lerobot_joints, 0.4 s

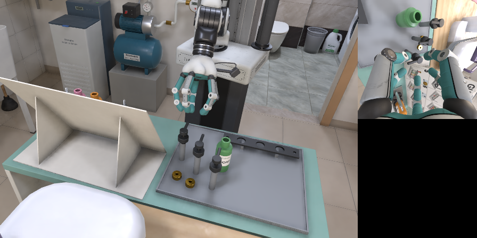R joints -20 -2 136 -6 13 65, 518 164 174, 53 17 -83, 69 -66 30, 56, tips 0 -36 147, 34 -11 147, 21 29 147, -21 29 147, -34 -11 147. Torso joints 693. Base. Camera 1134 447 634, -71 -38 -60, -50 86 5
{"j1.pos": -20.3, "j2.pos": -2.0, "j3.pos": 135.7, "j4.pos": -5.9, "j5.pos": 12.6, "j6.pos": 65.0, "grip.pos": 35, "thumb_x.pos": 0.0, "thumb_y.pos": -35.6, "thumb_z.pos": 146.7, "index_x.pos": 34.1, "index_y.pos": -10.9, "index_z.pos": 146.5, "middle_x.pos": 21.1, "middle_y.pos": 29.0, "middle_z.pos": 146.8, "ring_x.pos": -20.9, "ring_y.pos": 29.1, "ring_z.pos": 146.9, "little_x.pos": -33.9, "little_y.pos": -10.7, "little_z.pos": 146.7, "t1.pos": 693.1, "forward.pos": 0.0, "left.pos": 0.0, "turn_left.pos": 0.0}

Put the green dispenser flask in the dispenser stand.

{"j1.pos": -29.7, "j2.pos": 2.7, "j3.pos": 131.0, "j4.pos": -2.2, "j5.pos": 12.8, "j6.pos": 92.1, "grip.pos": 35, "thumb_x.pos": 0.0, "thumb_y.pos": -35.7, "thumb_z.pos": 146.7, "index_x.pos": 34.2, "index_y.pos": -10.7, "index_z.pos": 146.8, "middle_x.pos": 20.5, "middle_y.pos": 28.3, "middle_z.pos": 147.0, "ring_x.pos": -21.4, "ring_y.pos": 28.6, "ring_z.pos": 146.9, "little_x.pos": -33.9, "little_y.pos": -10.7, "little_z.pos": 146.6, "t1.pos": 693.1, "forward.pos": 0.0, "left.pos": 0.0, "turn_left.pos": 0.0}
